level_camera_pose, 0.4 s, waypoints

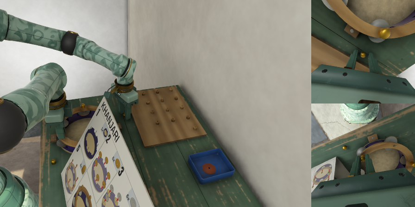R -269 606 594, -1 100 0, -18 0 98, 14. L -82 661 768, 0 100 -1, -65 0 76, 32. Base. Camera 676, 4 62 79, 100 -6 0
R433651399499600500482500598014 L479665442500600499435500576032 B500500500

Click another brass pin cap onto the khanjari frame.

R433655399500600500482500598000 L479666442500600499435500576032
